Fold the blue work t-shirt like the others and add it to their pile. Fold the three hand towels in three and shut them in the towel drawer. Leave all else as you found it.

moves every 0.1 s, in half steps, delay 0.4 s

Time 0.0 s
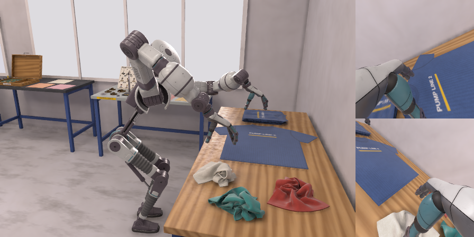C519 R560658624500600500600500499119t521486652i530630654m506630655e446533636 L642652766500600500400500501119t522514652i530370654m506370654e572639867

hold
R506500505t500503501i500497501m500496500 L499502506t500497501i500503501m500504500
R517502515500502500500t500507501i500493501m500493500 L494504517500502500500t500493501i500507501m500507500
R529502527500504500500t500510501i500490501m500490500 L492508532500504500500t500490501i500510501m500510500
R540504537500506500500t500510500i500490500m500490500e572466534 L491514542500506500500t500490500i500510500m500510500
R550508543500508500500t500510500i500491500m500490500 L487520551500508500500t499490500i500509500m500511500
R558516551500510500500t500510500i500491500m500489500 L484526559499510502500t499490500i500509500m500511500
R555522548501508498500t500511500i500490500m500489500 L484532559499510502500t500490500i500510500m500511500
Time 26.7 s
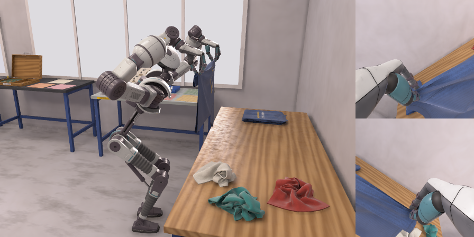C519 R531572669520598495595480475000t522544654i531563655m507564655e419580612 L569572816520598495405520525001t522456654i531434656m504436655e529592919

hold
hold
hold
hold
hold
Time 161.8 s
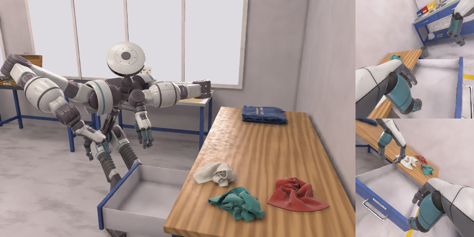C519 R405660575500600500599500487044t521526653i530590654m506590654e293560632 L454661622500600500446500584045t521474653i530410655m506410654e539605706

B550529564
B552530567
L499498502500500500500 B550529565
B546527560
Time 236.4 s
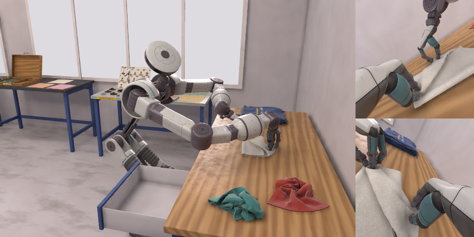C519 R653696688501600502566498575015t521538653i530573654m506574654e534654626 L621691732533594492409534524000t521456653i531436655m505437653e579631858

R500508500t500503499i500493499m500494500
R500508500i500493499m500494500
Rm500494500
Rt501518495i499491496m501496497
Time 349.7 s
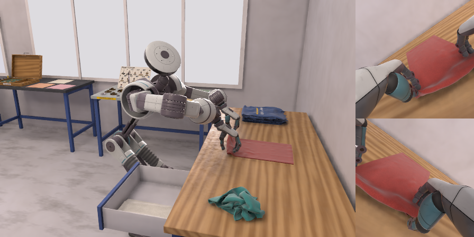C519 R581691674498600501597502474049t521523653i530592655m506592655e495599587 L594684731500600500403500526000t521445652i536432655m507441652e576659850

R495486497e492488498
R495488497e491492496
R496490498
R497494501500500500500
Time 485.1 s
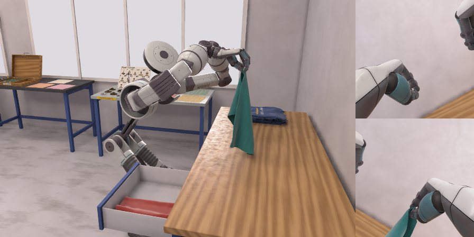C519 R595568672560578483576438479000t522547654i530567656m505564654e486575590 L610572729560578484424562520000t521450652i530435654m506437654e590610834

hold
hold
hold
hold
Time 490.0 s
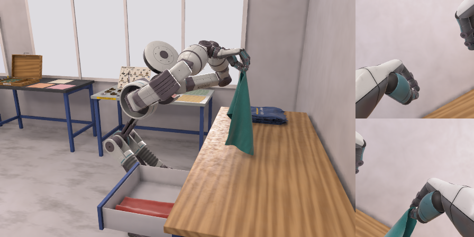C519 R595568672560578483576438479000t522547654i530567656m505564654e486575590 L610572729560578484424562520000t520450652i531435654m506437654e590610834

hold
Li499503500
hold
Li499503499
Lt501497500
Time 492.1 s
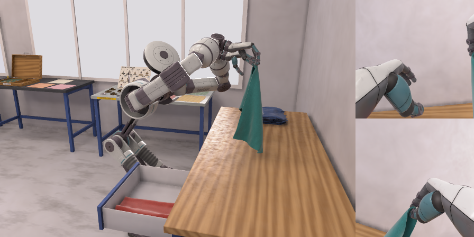C519 R612557668555579472570438464000t522547654i530567656m505564654e500565604 L614578728552574457416554491068t522487653i530398655m506398655e589624837

R539476496498514499500 L521516497473496510500
R541476497501514498500 L522516495474494508500e495530502
R541476497501514498500 L521518492474494508500e495532502
R540476499498514499500 L522518486472496507500e496536494
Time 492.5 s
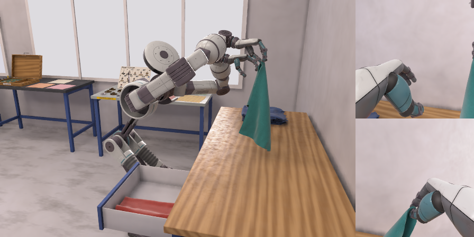C519 R621553667551579466566438457000t522547654i530567656m505564654e507561613 L618581727549568445413545478068t522486653i530398655m506398655e588632837

R541476502498514499500 L524518478472496507500
R544478505498514499500 L528518469474494508500
R545478503498514499500 L530518459474494508500
R544478505499514497500e528484557 L530520450474496508500
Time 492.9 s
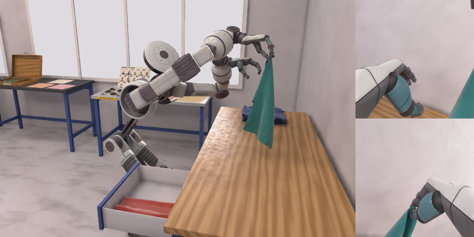C519 R629548666548579462561439450000t522547654i530567656m505564654e512558620 L623584725547560435412534468068t522486653i530398655m506398655e587637838

R543476507499514497500e528484562 L530520446474494508500
R540476508499512497500e527488561 L527518447474494508500
R536480508498510499500 L526516448477496507500
R530484507498508499500 L523514456482496505500
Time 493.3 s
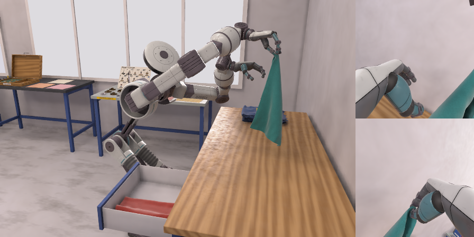C519 R640542666542579456555439444000t521547654i530567656m505564654e521554635 L629588717545548425411520459068t522486653i530398655m506398655e589648828

R526486506499508497500 L520512463485496504500e503518466
R520490505499506497500 L514508471488498503500
R513492506 L509506480490498502500
R505496503498502499500 L505504489
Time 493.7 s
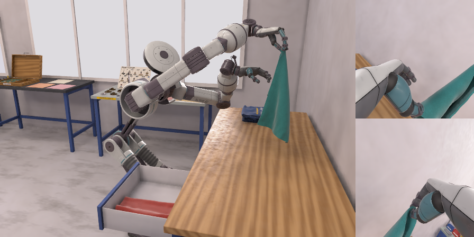C519 R648538667538579452550439439000t521547654i530567656m505564654e527553648 L635591705545537419412506454068t522486653i530398655m506398655e591655816

R503498499
hold
hold
hold
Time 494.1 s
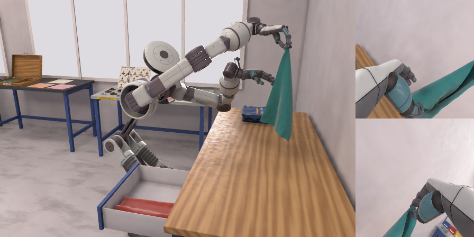C519 R652536668537579450547438437000t521547654i530567656m505564654e529552653 L638593699546531417412500452068t522486653i530398655m506398655e591658812

hold
hold
hold
hold
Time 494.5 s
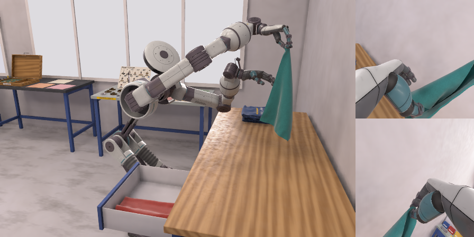C519 R652536668537578450547438437000t521547654i530567656m505564654e529552654 L638593699546531417413500452068t522486653i530398655m506398655e591658812

hold
hold
hold
hold
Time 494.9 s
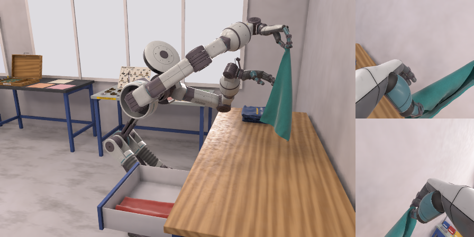C519 R652536668537578450547438437000t521547654i530567656m505564654e529552654 L638593699546531417413500452068t522486653i530398655m506398655e591658812

hold
hold
hold
hold
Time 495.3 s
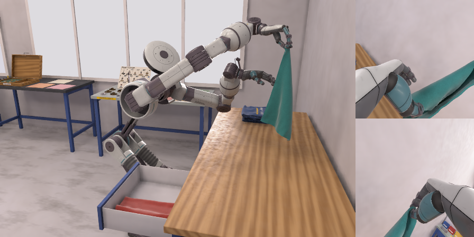C519 R652536668537578450547438437000t521547654i530567656m505564654e529552654 L638593699546531417413500452068t522486653i530398655m506398655e591658812

hold
hold
hold
hold
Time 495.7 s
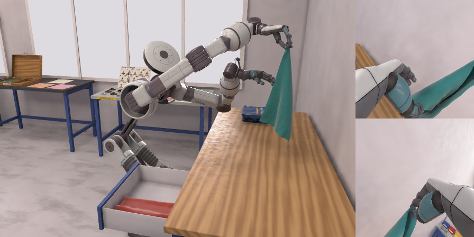C519 R652536668537578450547438437000t521547654i530567656m505564654e529552654 L638593699546531417413500452068t522486653i530398655m506398655e591658812

hold
hold
hold
hold
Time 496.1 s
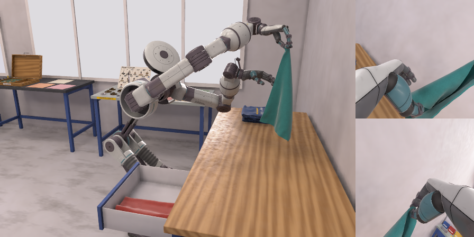C519 R652536668537578450547438437000t521547654i530567656m505564654e529552654 L638593699546531417413500452068t522486653i530398655m506398655e591658812

hold
hold
hold
hold
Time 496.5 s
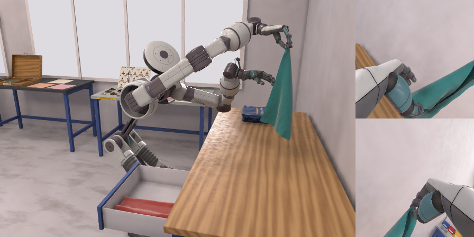C519 R652536668537578450547438437000t521547654i530567656m505564654e529552654 L638593699546531417413500452068t522486653i530398655m506398655e591658812

hold
hold
hold
hold
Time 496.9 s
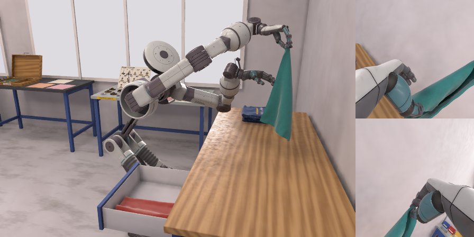C519 R652536668537578450547438437000t521547654i530567656m505564654e529552654 L638593699546531417413500452068t522486653i530398655m506398655e591658812

hold
hold
hold
hold
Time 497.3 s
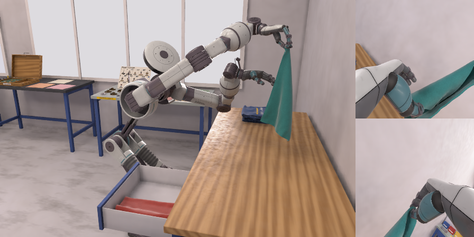C519 R652536668537578450547438437000t521547654i530567656m505564654e529552654 L638593699546531417413500452068t522486653i530398655m506398655e591658812

hold
hold
hold
hold
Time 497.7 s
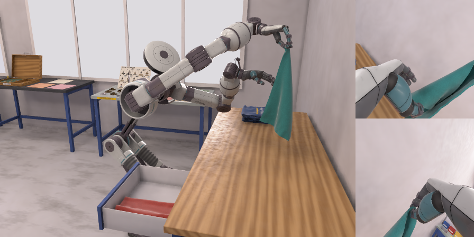C519 R652536668537578450547438437000t521547654i530567656m505564654e529552654 L638593699546531417413500452068t522486653i530398655m506398655e591658812

hold
hold
hold
hold
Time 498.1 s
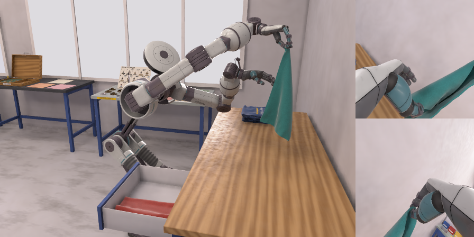C519 R652536668537578450547438437000t521547654i530567656m505564654e529552654 L638593699546531417413500452068t522486653i530398655m506398655e591658812

hold
hold
hold
hold
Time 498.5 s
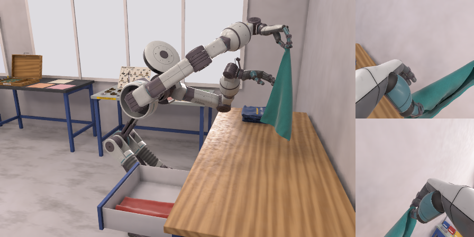C519 R652536668537578450547438437000t521547654i530567656m505564654e529552654 L638593699546531417413500452068t522486653i530398655m506398655e591658812

hold
hold
hold
hold
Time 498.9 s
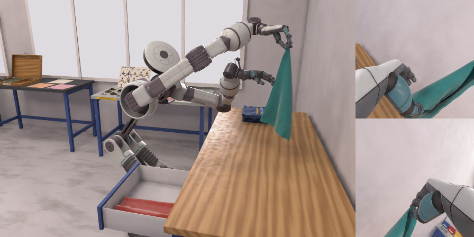C519 R652536668537578450547438437000t521547654i530567656m505564654e529552654 L638593699546531417413500452068t522486653i530398655m506398655e591658812

hold
L503502495
L507504490
L509504485
L514506480
L516506475
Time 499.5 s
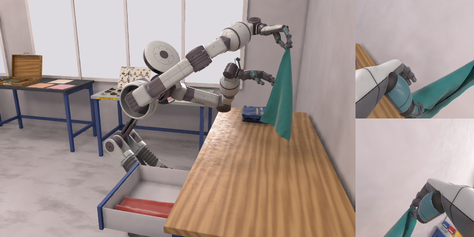C519 R652536668537578450547438437000t521547654i530567656m505564654e529552654 L639593698546531417413500452068t522486653i530398655m506398655e591658812

L518508471
L521508470e505498480
L521508470
L518508475
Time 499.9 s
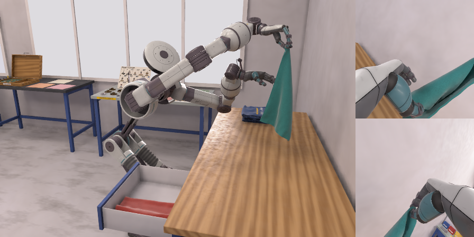C519 R652536668537578450547438437000t521547654i530567656m505564654e529552654 L641594694546531417412500452068t522486653i530398655m506398655e592658808

L515506478
L511504481
L510504483
L508504488
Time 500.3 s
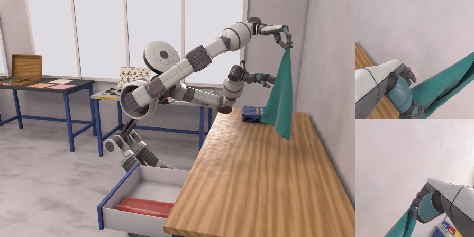C519 R652536668537578450547438437000t521547654i530567656m505564654e529552654 L645596688546531417412500452068t522486653i530398655m506398655e592658804

L506502492
hold
hold
hold
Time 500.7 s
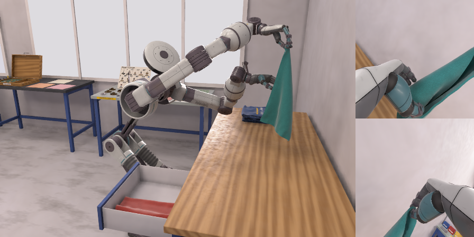C519 R652536668537578450547438437000t521547654i530567656m505564654e529552654 L648597684546531417413500452068t522486653i530398655m506398655e593659800

hold
hold
Lt500498500i500501500m500501500
Lt500495500i500504500m500505500
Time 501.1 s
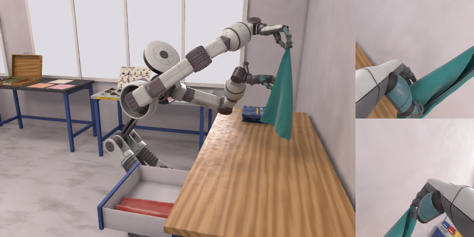C519 R652536668537578450547438437000t521547654i530567656m505564654e529552654 L648597683546531417413500452068t522486653i530398655m506398655e593659800

Lt500495500i500505500
Lt500495500i500505500m500505500
Lt500496500i500505500m500505500
Lt500496500i500505500m500505500
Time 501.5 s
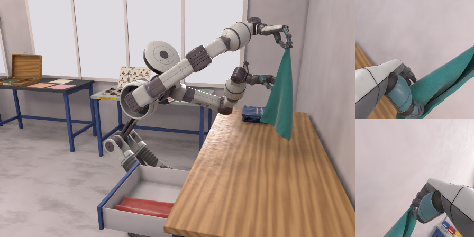C519 R652536668537578450547438437000t521547654i530567656m505564654e529552654 L648597684546531417413500452065t522485653i530399655m506400655e593659800

Lt499497500i500506500m500505500
Lt499496500i500506500m500505500
Lt500496500i500506500m500505500
Lt500496500i500506500m500505500
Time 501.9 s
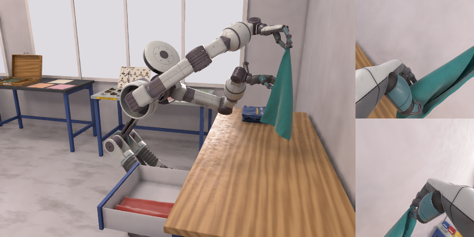C519 R652536668537578450547438437000t521547654i530567656m505564654e529552654 L648597684546531417413500452053t522479653i530406655m506406655e593659800

Lt500496500i500506500m500505500
Lt500496500i500506500m500505500
Lt500495500i500506500m500505500
Lt500495500i500506500m500505500
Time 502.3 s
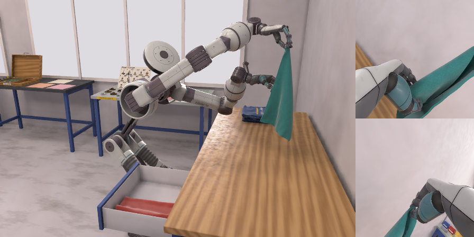C519 R652536668537578450547438437000t521547654i530567656m505564654e529552654 L648597684546531417413500452041t521475653i530414655m506413655e593659800

Lt500495500i500506500m500505500
Lt500495500i500506500m500505500
Lt500495500i500506500m500505500
Lt500495500i500507500m500505500
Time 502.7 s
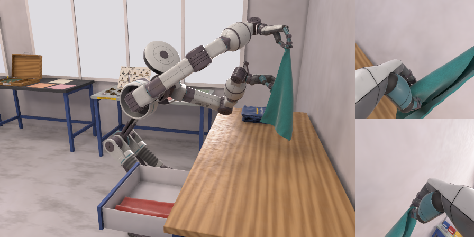C519 R652536668537578450547438437000t521547654i530567656m505564654e529552654 L648597684546531417413500452029t522469653i530421655m506419655e593659800

Lt500495500i500507500m500505500
Lt500495500i500507500m500505500
Lt500495500i500507499m500505500
Lt500494500i500507499m500506500
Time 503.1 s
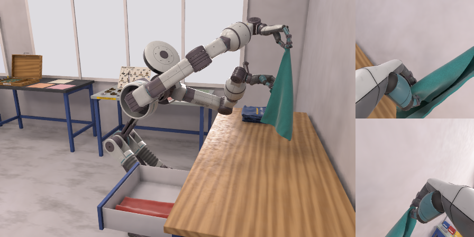C519 R652536668537578450547438437000t521547654i530567656m505564654e529552654 L648597684546531417413500452016t522463653i530429655m506426655e593659800

Lt499494500m500506500
Lt499492500m500506500
Lt500493498i499505498m500502499
Lt502478493i498514495m501506497
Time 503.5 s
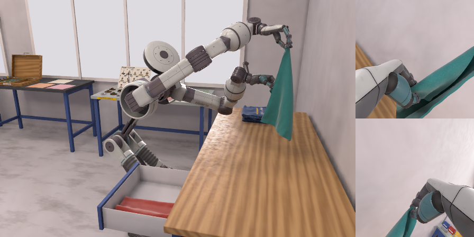C519 R652536668537578450547438437000t521547654i530567656m505564654e529552654 L648597684546531417413500452005t522459654i530435655m506432655e593659800

Lt503466486i498522490m501511494
Lt505459483i498525488m501513494
Lt505460483m501512494
hold
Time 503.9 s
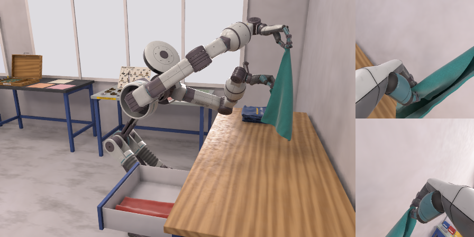C519 R652536668537578450547438437000t521547654i530567656m505564654e529552654 L648597684546531417413500452001t521458655i530437655m506436655e593659800

hold
hold
hold
hold
hold
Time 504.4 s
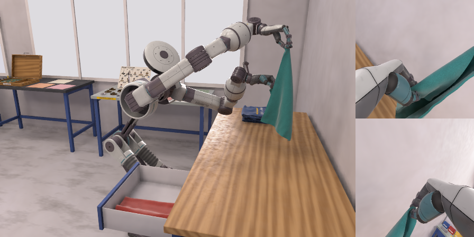C519 R652536668537578450547438437000t521547654i530567656m505564654e529552654 L648597684546531417413500452000t522457654i531437655m507438655e593659800

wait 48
R496502500500498500500 L498502504503502499500
R494506499500496500500 L498502508507502499500
R490508498502494501500 L497502512512502499500
R488512497502492501500 L495502515517504497500e503478530
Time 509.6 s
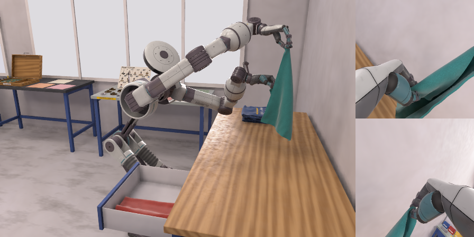C519 R652536668537578450547438437000t521547654i530567656m505564654e529552654 L648597684546531417413500452000t522457654i531437655m507438655e593659800

R482516496502490501500 L493504523520506496500
R477518498502488501500 L492504527524508496500
R475518497502486501500 L491502529526508497500
R475520497501486503500 L489500528524508496500
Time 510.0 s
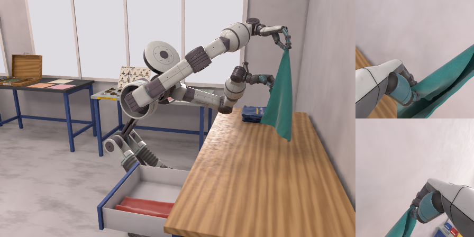C519 R651537668538579452549438439000t521547654i530567656m505564654e528553650 L648598685545536418412504453000t522457654i531437655m507438655e593658802

R475520497501488503500e477506456 L487502527524508496500
R475520497501488503500 L487500527526508497500
R470520497504488502500 L485496526526508497500
R470520497504486502500 L484496525524508496500e499466530
